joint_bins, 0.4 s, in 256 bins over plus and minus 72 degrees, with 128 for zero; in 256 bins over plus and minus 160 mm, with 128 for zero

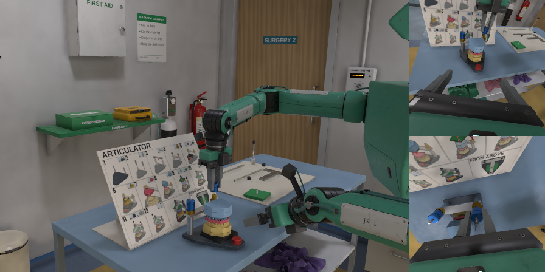R joints 91 23 -96 89 -90 84 -79, 620 -61 144, 0 -1 -100, -58 -82 0, 25. L joints 48 78 -70 136 61 -21 8, 465 194 156, 50 -71 -50, -82 -57 -1, 110. Torso joints 689. Base. Camera 538 1056 540, 10 -97 -21, -99 -11 3

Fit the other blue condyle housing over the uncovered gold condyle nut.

126 128 127 128 126 126 128 1 128 128 128 128 128 128 128 255 128 128 128 128
